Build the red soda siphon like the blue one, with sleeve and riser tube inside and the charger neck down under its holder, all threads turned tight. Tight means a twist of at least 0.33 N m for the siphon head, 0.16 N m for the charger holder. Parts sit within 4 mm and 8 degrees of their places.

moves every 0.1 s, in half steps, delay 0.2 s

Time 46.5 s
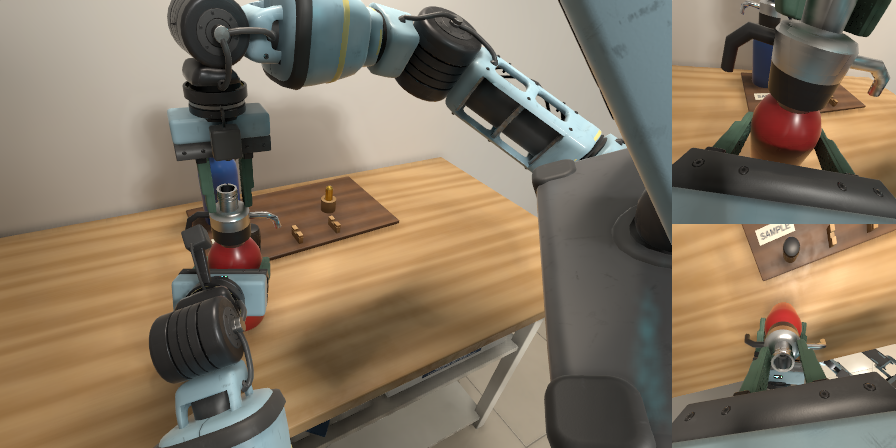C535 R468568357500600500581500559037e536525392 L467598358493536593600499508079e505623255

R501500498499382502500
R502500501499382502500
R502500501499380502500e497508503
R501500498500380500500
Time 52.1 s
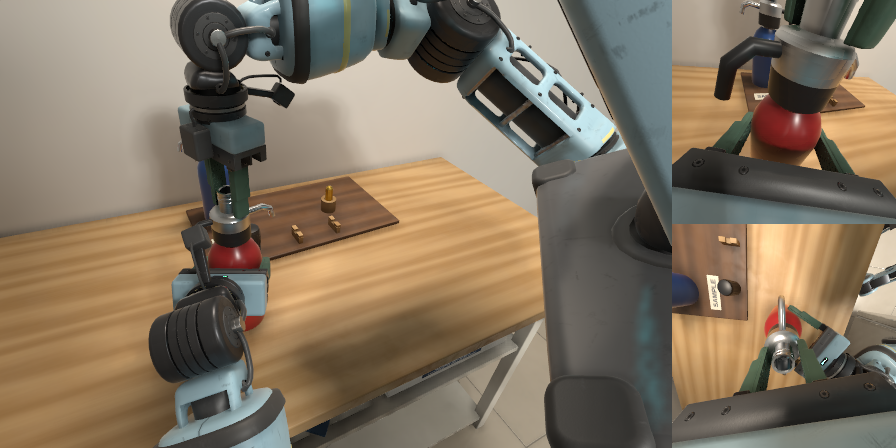C535 R468569357501600500575500434037e539516387 L467598358493536593600499508079e505623255

R500500500500388500500
R500500500500382500500e494514506
R501500498499380502500
R500500500499382502500
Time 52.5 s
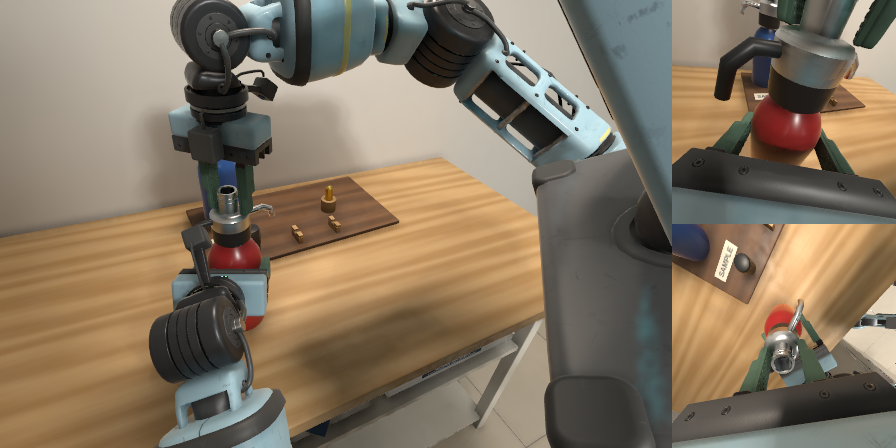C535 R468569357500600500600500492037e537519389 L467598358493536593600499508079e505623255

R500500500500382500500
R500500500500380500500
R501500498497380501500
R500500500497382501500
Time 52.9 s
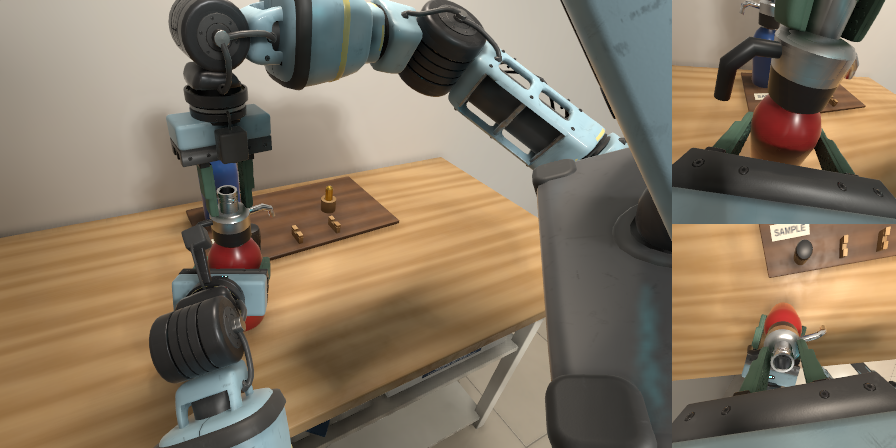C535 R468569356500600500569499572037e536523391 L467598358493536593600499508079e505623255

R500498500499382502500e497510503
R500498500499382502500
R500500500500382500500
R500500500500382500500
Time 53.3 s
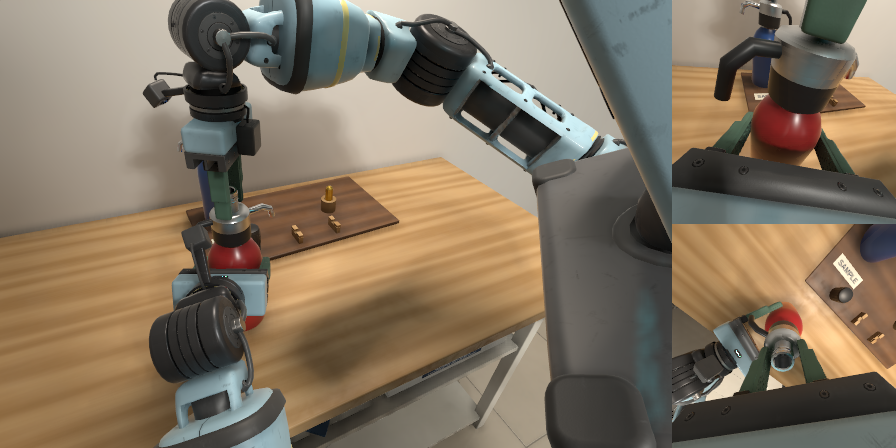C535 R468569357500600500488500599037e535527392 L467598358493536593600499508079e505623255

R501500498499380502500
R501500498499380502500
R502500501499380502500e497508503
R500500500499382502500
